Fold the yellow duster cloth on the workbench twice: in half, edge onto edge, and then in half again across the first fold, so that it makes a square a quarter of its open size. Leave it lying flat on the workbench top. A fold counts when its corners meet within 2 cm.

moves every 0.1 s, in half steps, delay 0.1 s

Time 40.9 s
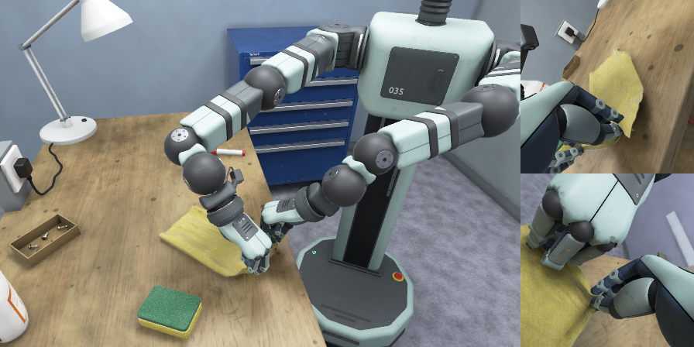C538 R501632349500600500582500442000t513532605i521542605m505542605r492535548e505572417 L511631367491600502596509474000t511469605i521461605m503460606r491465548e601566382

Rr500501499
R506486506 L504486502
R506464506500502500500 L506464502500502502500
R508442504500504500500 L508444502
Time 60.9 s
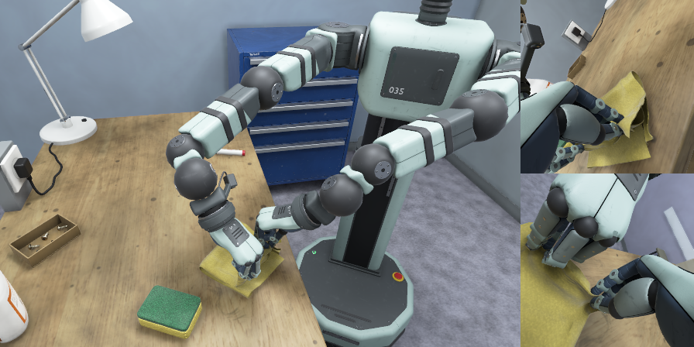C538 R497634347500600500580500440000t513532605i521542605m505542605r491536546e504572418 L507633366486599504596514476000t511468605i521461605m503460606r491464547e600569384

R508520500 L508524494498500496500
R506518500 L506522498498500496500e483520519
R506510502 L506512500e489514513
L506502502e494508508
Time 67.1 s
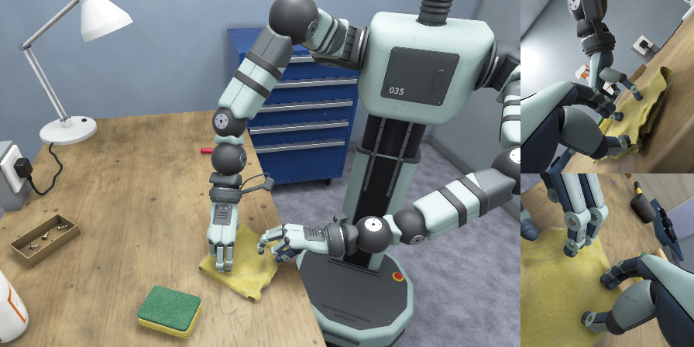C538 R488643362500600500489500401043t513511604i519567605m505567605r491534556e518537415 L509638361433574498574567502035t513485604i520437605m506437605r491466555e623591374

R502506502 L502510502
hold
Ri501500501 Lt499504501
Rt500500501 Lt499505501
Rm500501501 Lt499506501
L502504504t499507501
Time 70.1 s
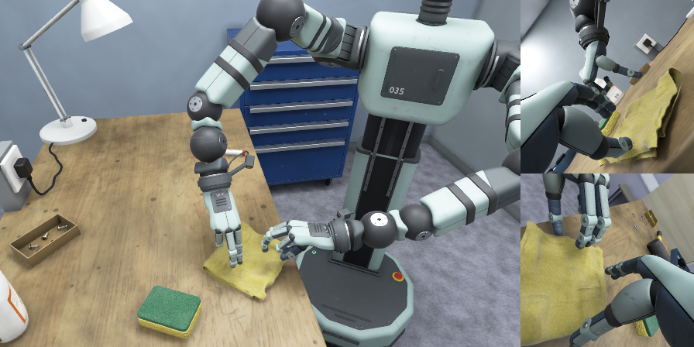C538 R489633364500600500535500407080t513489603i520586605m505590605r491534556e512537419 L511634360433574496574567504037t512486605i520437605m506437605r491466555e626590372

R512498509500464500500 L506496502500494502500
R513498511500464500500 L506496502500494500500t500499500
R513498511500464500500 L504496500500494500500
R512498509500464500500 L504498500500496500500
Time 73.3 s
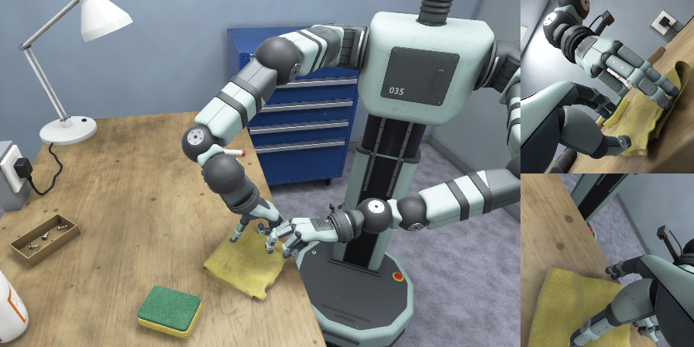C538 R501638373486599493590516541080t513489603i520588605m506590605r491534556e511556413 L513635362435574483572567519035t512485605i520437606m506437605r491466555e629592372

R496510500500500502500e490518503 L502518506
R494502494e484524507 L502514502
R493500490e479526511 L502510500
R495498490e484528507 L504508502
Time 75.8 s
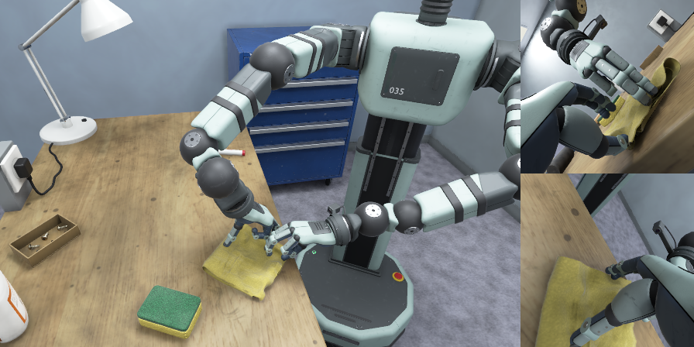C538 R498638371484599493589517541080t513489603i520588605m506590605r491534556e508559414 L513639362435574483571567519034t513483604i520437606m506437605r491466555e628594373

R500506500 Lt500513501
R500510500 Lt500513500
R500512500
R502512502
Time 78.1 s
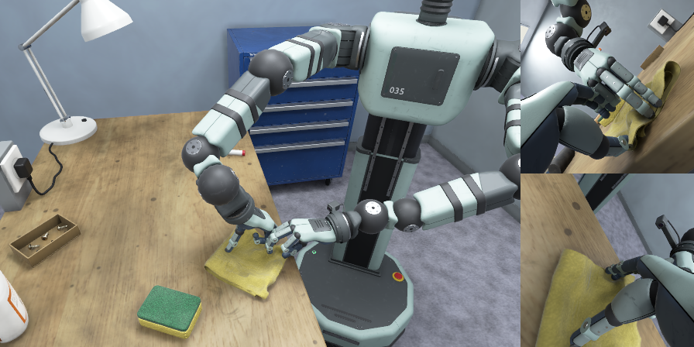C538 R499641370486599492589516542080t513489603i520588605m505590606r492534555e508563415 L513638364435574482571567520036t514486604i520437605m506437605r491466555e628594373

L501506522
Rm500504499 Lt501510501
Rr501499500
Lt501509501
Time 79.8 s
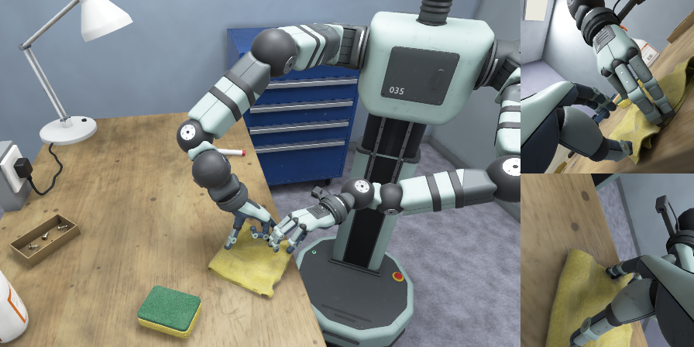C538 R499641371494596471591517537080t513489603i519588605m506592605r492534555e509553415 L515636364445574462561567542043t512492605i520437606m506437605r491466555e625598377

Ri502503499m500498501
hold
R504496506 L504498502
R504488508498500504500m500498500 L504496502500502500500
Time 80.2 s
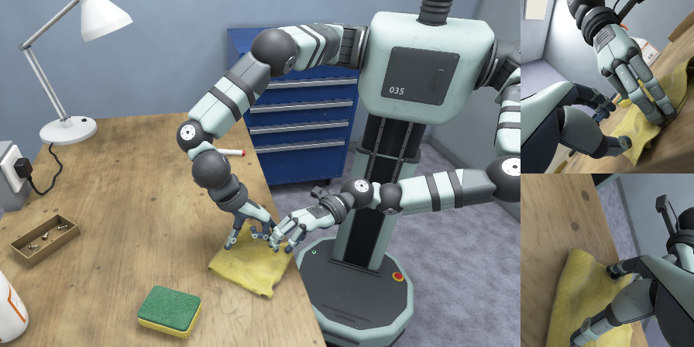C538 R499641371494596471591517537080t513489603i520591604m506591605r492534555e509553415 L515636364445574462561567542036t512485605i520437606m506437605r491466555e624598377

R505482510493498512500i501500500 L504492502
R507478514487498519500i500499501 L504492502500504502500
R507476516483498523500i499498501 L506492502
R505476518483498525500m500501500 L504492502500504500500
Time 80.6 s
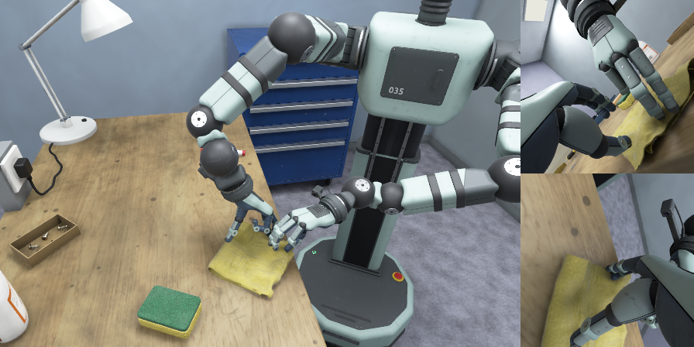C538 R499638373485592465589528536080t513489603i521590604m506589605r492534555e517545412 L515635364444574463562567541036t513485605i520437606m506437605r491466555e625598376

R503480518482498525500 L502494502500504500500
R501482518482498525500 L500496502500504500500
R503482518482500525500 L502498504500504500500
R505482518483500525500e556472501 L502496504500504500500
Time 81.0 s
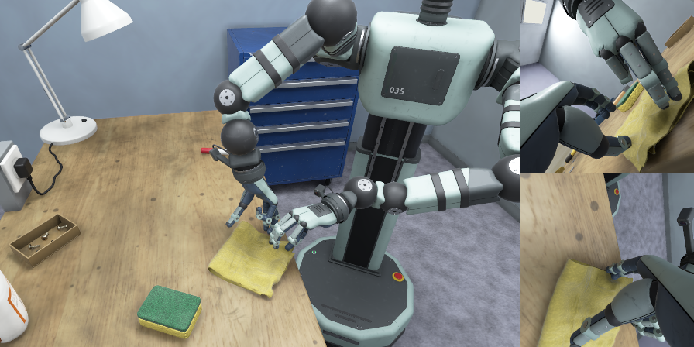C538 R499633376470583452581549532080t513489603i520589604m506590605r492534555e533536409 L515634364443574465563567539036t513485605i520437606m506437605r491466555e626597375

R507484520481498525500e544470507 L504496502500506500500
R505488522479498523500e529472510 L502496502
R503494522477498523500e519476511 L502498504500504500500
R503496520477498523500e509480513 L500500508500506500500
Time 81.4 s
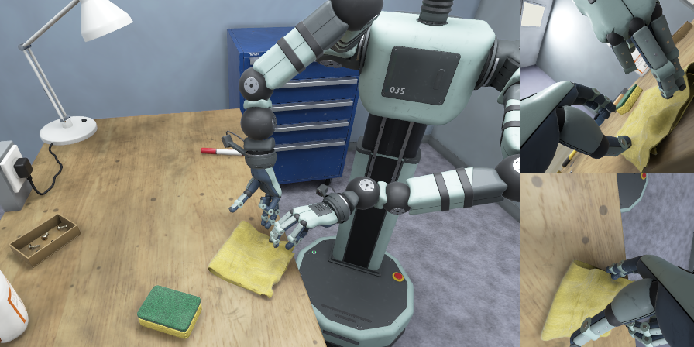C538 R499630380456567440570567524080t513489603i520589604m506590605r492534555e543529410 L515633365442574467564567537036t513485605i520437606m506437605r491466555e627596375

R503496522477498523500e503482510 L499498510500506500500
R505496522479498523500e493486510 L501498510500506500500
R505498522477498523500e486490507 L501498510500506500500
R505498522477498523500e482502501 L501498510500506500500
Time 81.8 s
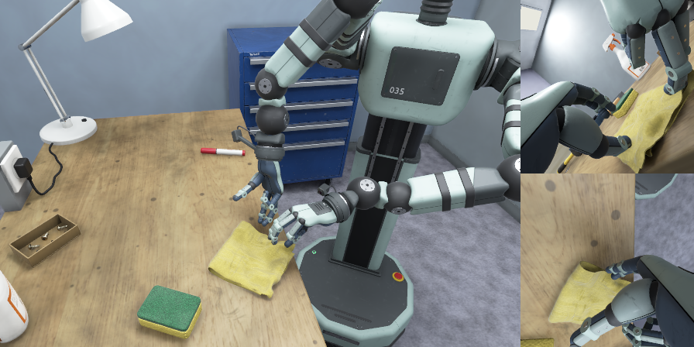C538 R499629384447548430557581512080t513489603i520589604m506590605r492534555e544525413 L514634367441574469566567534036t513485605i520437606m506437605r491466555e627596374

R503500522477500523500e482512495 L501498510500506500500
R505500522477498523500e479522491 L501498510500506500500
R503500516483498517500e483520491 L500498508
R502498508
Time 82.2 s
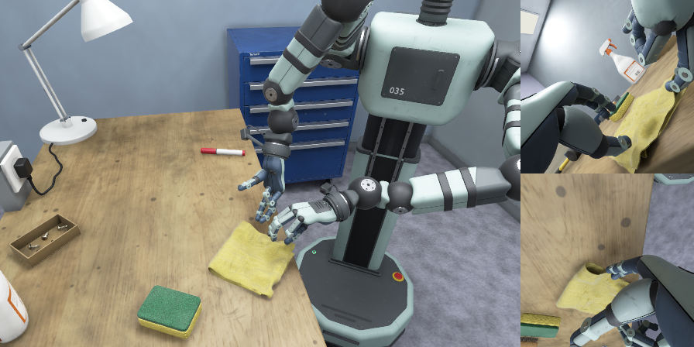C538 R499628388442526423543590498080t513489603i520589604m506590605r492534555e540527413 L514633369439575472568567531036t513485605i520437606m506437605r491466555e628595374

L502498502
hold
hold
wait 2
R500500500
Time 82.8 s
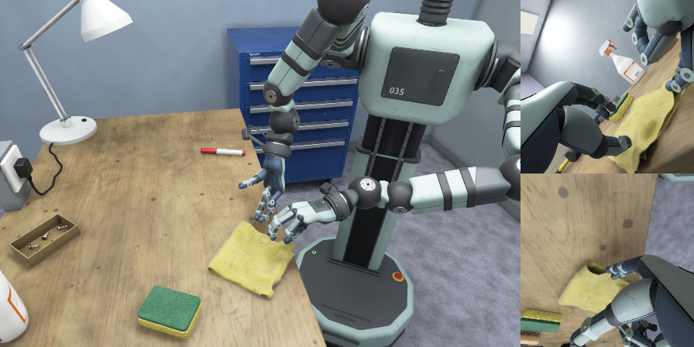C538 R499628389442524422542591497080t513489603i520589604m506590605r492534555e538528412 L514633369439574472568567531036t513485605i520437606m506437605r491466555e628595374

hold
hold
Rt500501501
Rt507504502i500503499m500501500
Rt533523500i501510495m499509498r500499509
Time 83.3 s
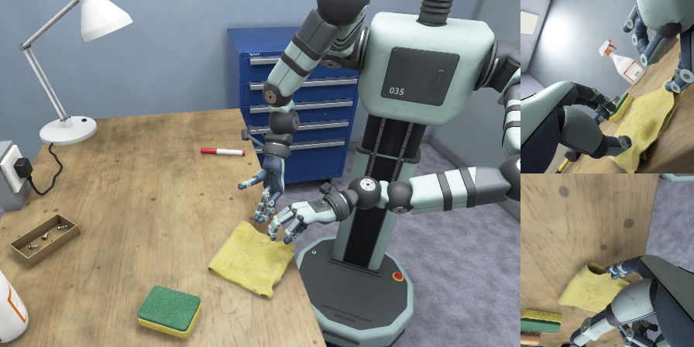C538 R499628388442524422542591497080t513490603i520589604m506590605r492534555e538528412 L514633369439574472568567531036t513485605i520437606m506437605r491466555e628595374

Rt549549488i502522486m499519495r498511534
Rt540570470i502528479m499528489r495550544
Rt505574461i501520484m499528484r493585517
Rt486551470i501511489m499518486r496572495
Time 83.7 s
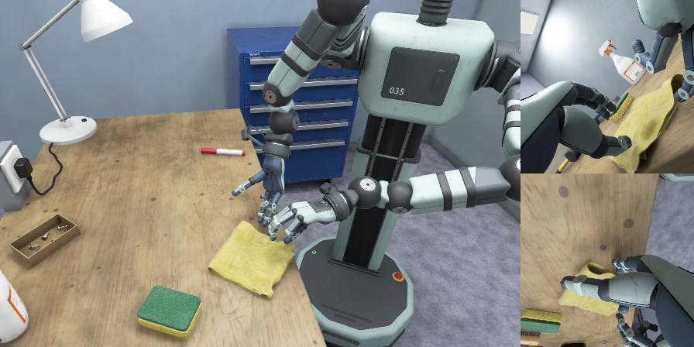C538 R499628388442524422542591497062t563534593i521608594m505610601r490546591e538528412 L514633369439574472568567531036t513485605i520437606m506437605r491466555e628595374

Rt486523486i501506494m499509491
Rt491506498i501503497m500503497
Rt495497506i502496503m501478511r501489507
Rt489491512i501490507m501432504r503446514
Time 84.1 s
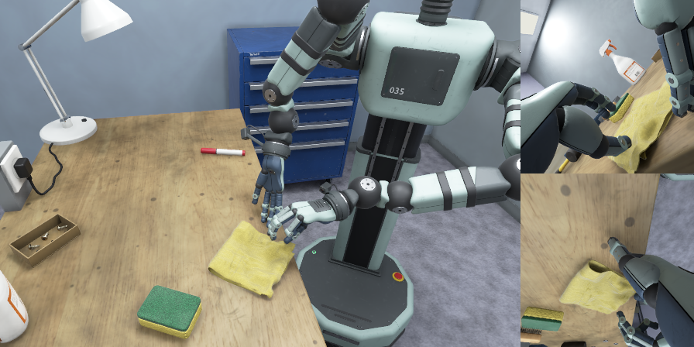C538 R499628388442523422542591496021t553583564i521614589m503620594r486617586e538527412 L514633369439574472567567531036t513485605i520437606m506437605r491466555e628595374

Rt483486513i502486509m501417470r505418486
Rt481488508i502485508m501443448r505432458
Rt486491504r503468454
Rt493497501i501496501m500499483r501495475
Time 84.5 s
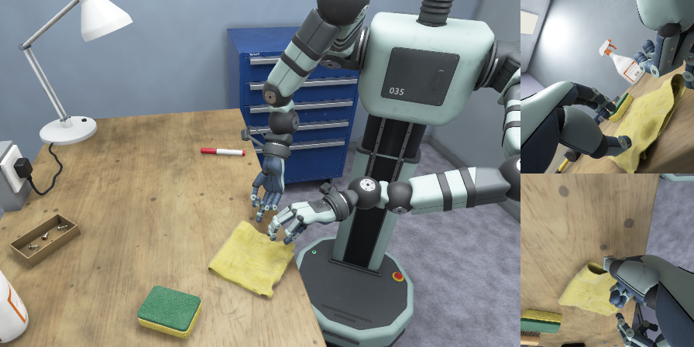C538 R499628388442524422542591497000t535571579i523597601m504535572r491536578e538528412 L514633369439575472568567532036t513485605i520437606m506437605r491466555e628596374

Rt498498500i500496501m500500495
Rt500498500i501502499r500501495
R498502498i501503498r500501496 L498502506
R492504494 L489506511
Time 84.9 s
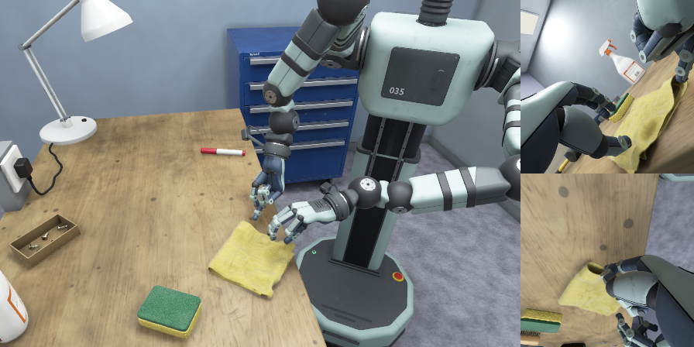C538 R499628388442524422542591497000t528567580i523588605m504534554r492531552e538528412 L514633369439574472567567531036t513485605i520437606m506437605r491466555e628595374

R488508491t499500500i500504498 L483508515
R488508491 L483510515
R490506491 L487514513
R492502492 L493518510e489518515
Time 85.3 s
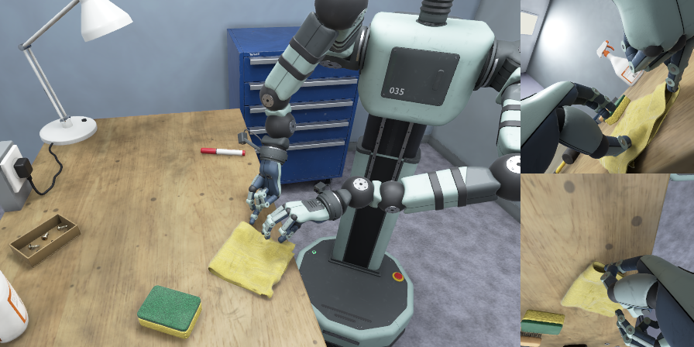C538 R497630386442524422542591497000t527566580i524589604m505534554r492532550e537530411 L511635371439574472567567531036t513485605i520437606m506437605r491466555e624597376

R496500494 L500516506
R496500492 L502510502
R496500492 L502506500
R494500492 L502506500
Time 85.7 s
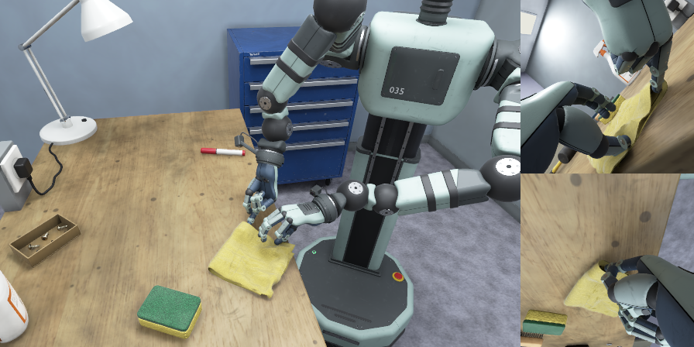C538 R495631384442524422542591497000t527566580i523589604m505534554r492532550e537530411 L509638372439574472567567532035t512484605i520437606m506437605r491466555e622599378

R496500494
L502504500
Lt500503500
Lt500504500
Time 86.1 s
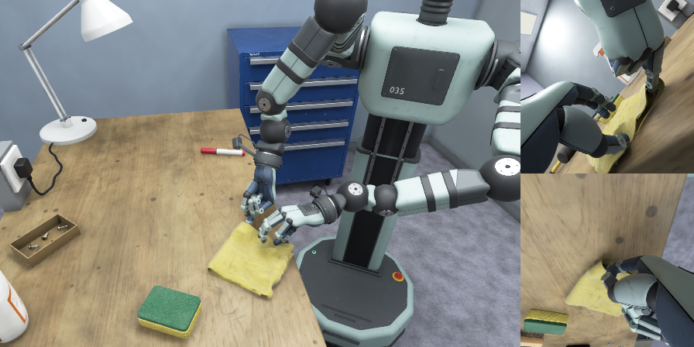C538 R494631383442524422542591497000t527566580i523589604m505534554r492532550e537531411 L509639372439574472567567531032t512482604i520437606m506437605r491466555e622599378

Lt500505500
R500500500
R500500494 Lt500506501
R498500492 Lt500506501
R494500492 Lt500507501
R492500492
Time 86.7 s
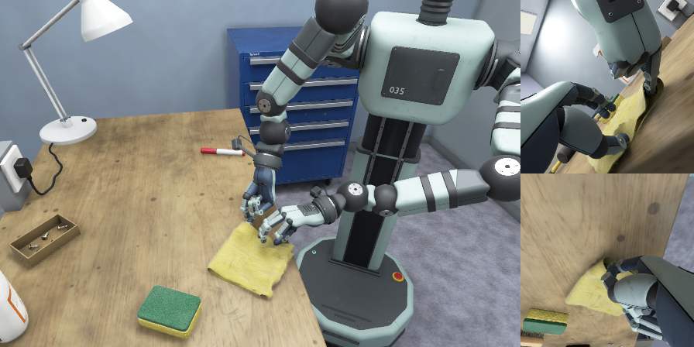C538 R493631381442524422542591497000t527566580i523589604m505534554r492532550e537531410 L509639372439574472567567532033t513482604i520437606m506437605r491466555e622600378

R492500492 Lt500508501
R494498494
R492498500 Lt500508501
R492496504
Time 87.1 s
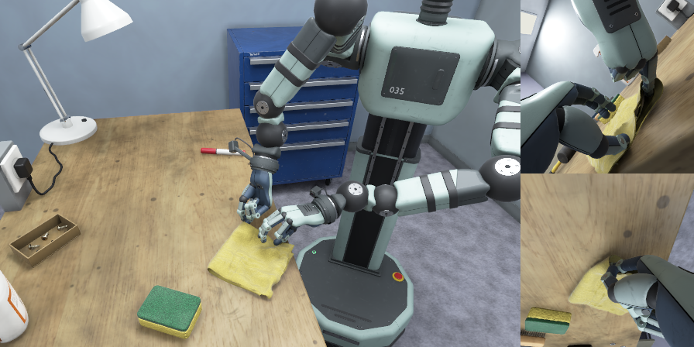C538 R492632380442524422542591497000t527566580i523589604m505534554r492532550e537532410 L509639372439574472567567532033t513483604i520437606m506437605r491466555e622599378

R492498506 Lt500509501
R492498506i501504497
R492498508i501505497
Ri502505496 Lt500510501
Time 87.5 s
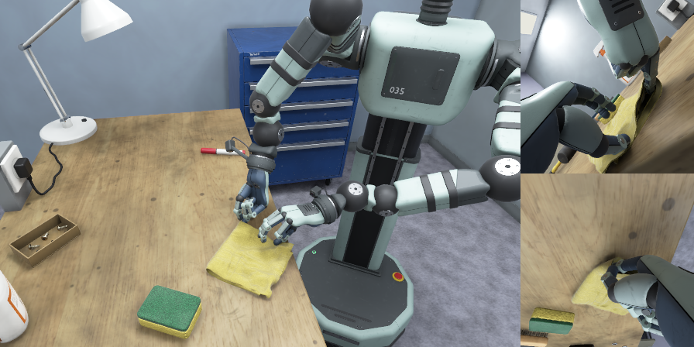C538 R490632380442524422542591497000t527566580i523590604m505534554r492532550e535532411 L509639372439574472567567532034t513483605i520437606m506437605r491466555e622599378

R500498504i502505496 Lt500510500
Ri501502496
Ri501502497
Ri501500498 Lt500510500
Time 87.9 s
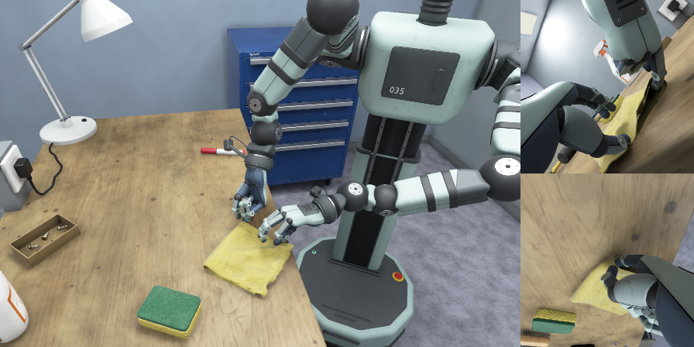C538 R489631381442524422542591497000t527566580i524593601m505534554r492532550e534532411 L509639372439574472567567532034t513484604i520437606m506437605r491466555e622599378

hold
Ri500499500
Ri500500501 Lt500510501
R502496502i500499502 Lt500511501
R502494502
R500492502i499498502 L504506502
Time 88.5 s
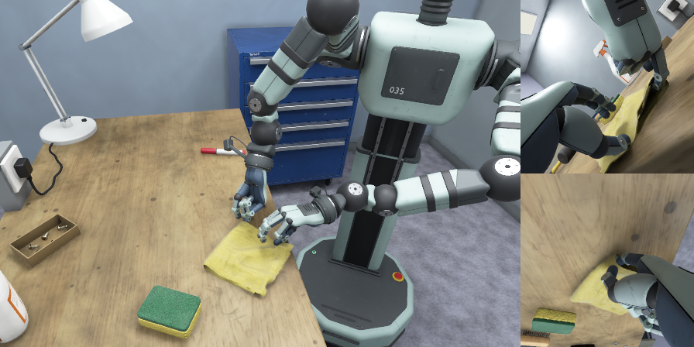C538 R489631381442524422542591497000t527566580i525593600m505534554r492532550e534532411 L509639372439574472567567532035t513484604i520437606m506437605r491466555e622599378

R498494504i499497502
R496498506i500498502
R494498506i500500501 Lt500511500
hold
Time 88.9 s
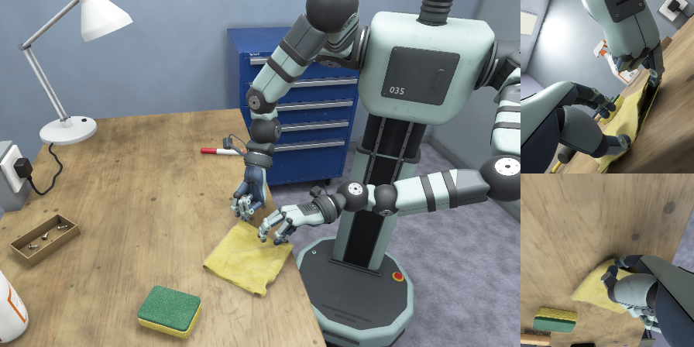C538 R488630381442524422542591497000t527566580i523591602m505534554r492532550e533531411 L509639372439574472567567532035t513484605i520437606m506437605r491466555e622599378

R498498504
Ri502499501
Ri502498501
R500498502 Lt498512500
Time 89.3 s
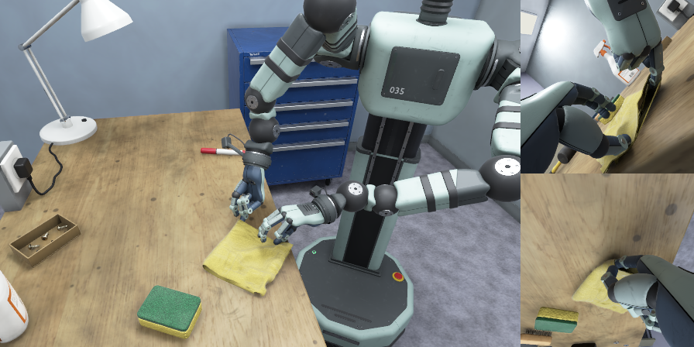C538 R488630382442524422542591497000t527566580i523594602m505534554r492532550e532531412 L509639372439574472567567532035t514484604i520437606m506437605r491466555e622599378

Ri502497501
Ri503498500 L504496502
R500500502i503498500 L506486502498502500500
L510476497498506500500
L513472491500514500500t498504500
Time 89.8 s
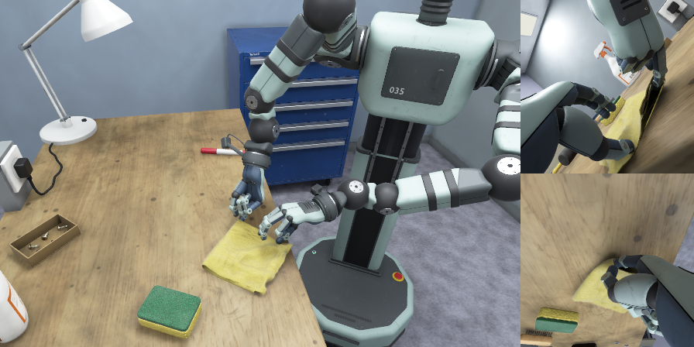C538 R487631382442524422542591497000t527566580i525592602m505534554r492532550e532531412 L510637373439574472568567530043t513493605i520437606m506437605r491466555e623599378

R502498504i499500500 L515476487500518500500t500495500
R502498506i499501500 L515488485500520500500t501491500
R500498506i499501500 L515494487500520500500t501491500
R498498506 L513496485500520500500
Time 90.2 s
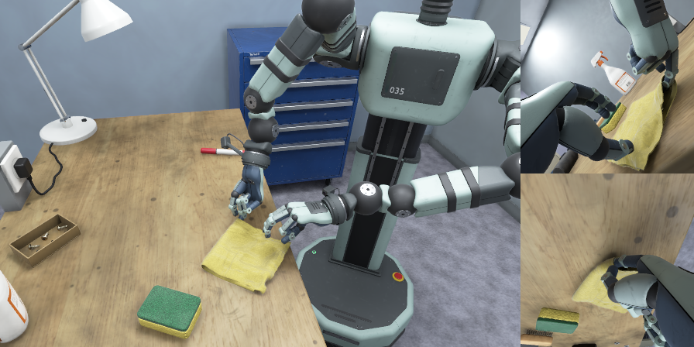C538 R487631382442524422542591497000t527566580i525592602m505534554r492532550e532531412 L512633370436574481571567521040t512489605i520437606m506437605r491466555e627593373

L513496485500520500500e517492491
L515498487500520500500
L511498491502514500500
L506496496
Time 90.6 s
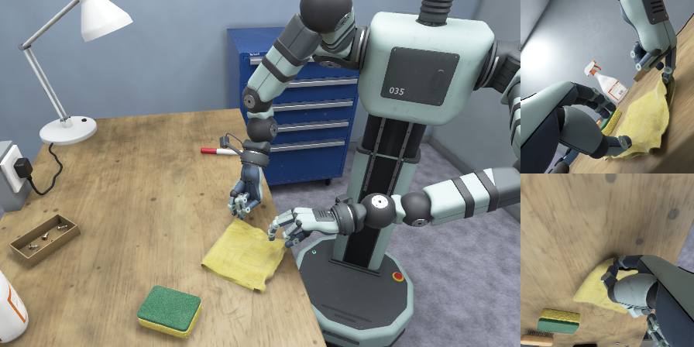C538 R486631383442524422542591497000t527566580i525592602m505534554r492532550e531531412 L514633367434574490574567510036t513485605i520437606m506437605r491466555e631591371

hold
hold
hold
hold
R510502499 L504502504490498501500
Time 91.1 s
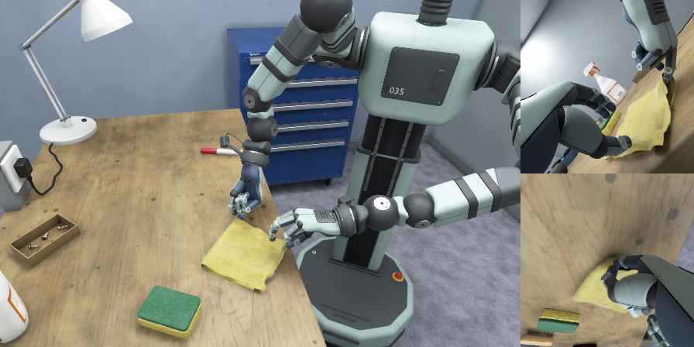C538 R486630383442524422542591497000t527566580i525592602m505534554r492532550e531531412 L515633366434574491574567510036t513485605i520437606m506437605r491466555e632590370

R518504499 L506504504482498503500
R520502503 L506504506482498503500
R519498511 L506502506482496503500
R519496519 L508504506480496503500
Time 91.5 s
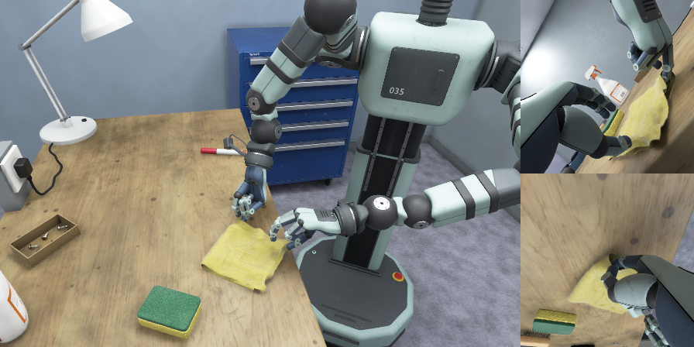C538 R489631382442524422542591497000t527566580i525592602m505534554r492532550e533532411 L515634367433572483573568504036t513485605i520437606m506437605r491466555e632591371

R521492525502500500500 L508504506480498503500
R520484527510502497500 L506504506480498503500
R519476525518502493500 L506506504482498503500
R509466519523502489500 L508506504482498503500
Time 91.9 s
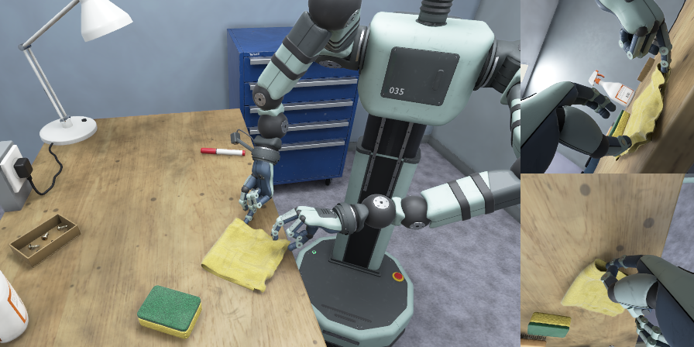C538 R493630387442527423543590500000t527566580i525592602m505534554r492532550e536529412 L516635367432568471571570496036t513485605i520437606m506437605r491466555e631592371

R501460512525504487500e530450528 L508504504482496503500
R500472508517504491500 L504502504488498501500
R500488504 L502500504
hold
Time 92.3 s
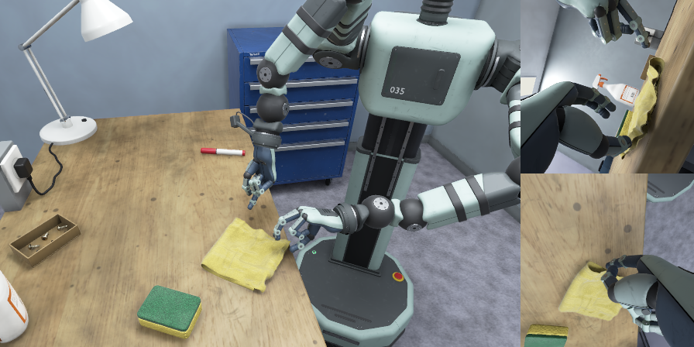C538 R494623390443543430550586512000t527566580i525592602m505534554r492532550e542519417 L517636368432563462570570489036t513485605i520437606m506437605r491466555e630594372

hold
hold
hold
L500496498496488500500
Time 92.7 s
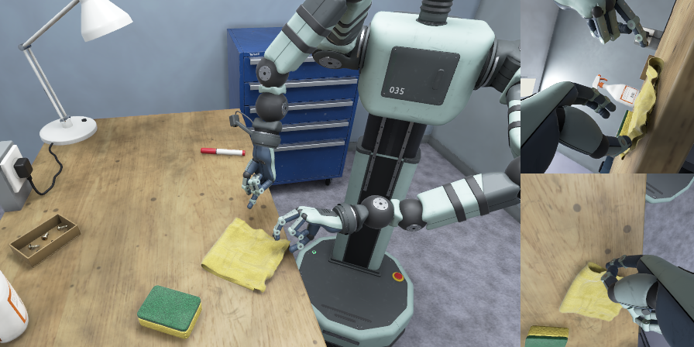C538 R494623390443543430550586513000t527566580i525592602m505534554r492532550e542519417 L517636368432563462571570488036t513485605i520437606m506437605r491466555e630594372

L494492496492476498500e485516511
L492492496492472498500
L492494494490472497500
L486496493488470495500
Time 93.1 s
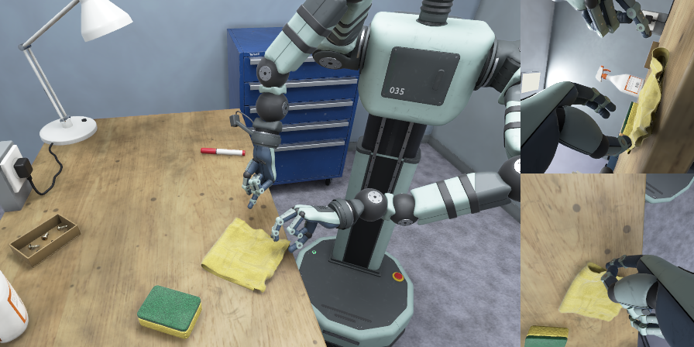C538 R494623390443543430550586513000t527566580i525592602m505534554r492532550e542519417 L516635366439562451573569496036t513485605i520437606m506437605r491466555e628596374

L480500493488466493500
L476500495488464493500
L478500495488468493500
L488500497492480496500
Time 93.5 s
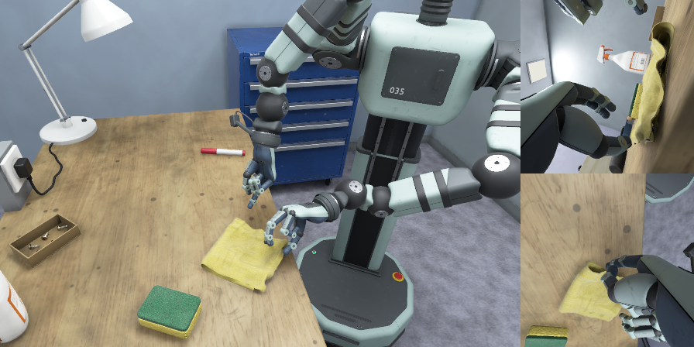C538 R494623390443543430550586513000t527566580i525592602m505534554r492532550e542519417 L512635364455559433575566508036t513485605i520437606m506437605r491466555e617599381

hold
hold
R504498500
hold
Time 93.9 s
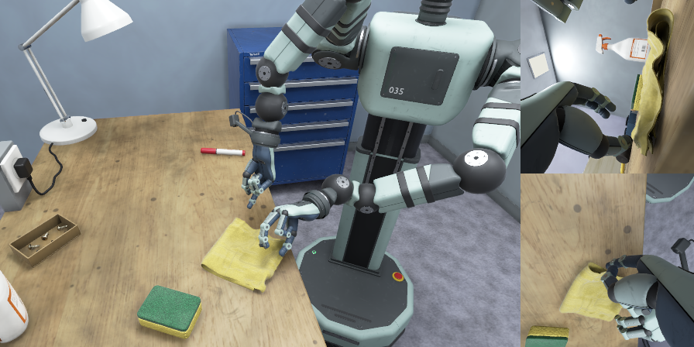C538 R494623390443543430550586512000t527566580i525592602m505534554r492532550e542519417 L511635363463558427576564513036t513485605i520437606m506437605r491466555e613600384

hold
R488492473508500494500 L504496504502500502500
R475486440517498489500 L508492506506502502500
R469486414521498487500 L510492507508504502500
